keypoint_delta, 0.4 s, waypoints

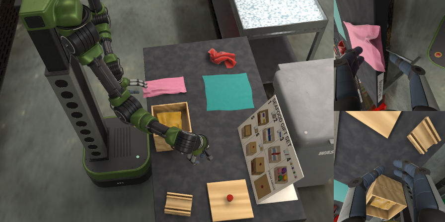R 49 1365 706, 0 100 0, -77 0 -64, 19, tips 0 -19 145, 12 17 147, -12 17 146. L -277 1570 1266, 70 71 6, -71 70 -6, 58, tips 0 9 145, 12 -66 146, -12 -65 147. Base. Camera 1566, -5 81 58, 100 7 0

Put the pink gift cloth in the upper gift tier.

R500500500504500503497500498t500499500i500500499m500500500 L524510502499502499505494500t500500500i500500500m500500500 B500500500
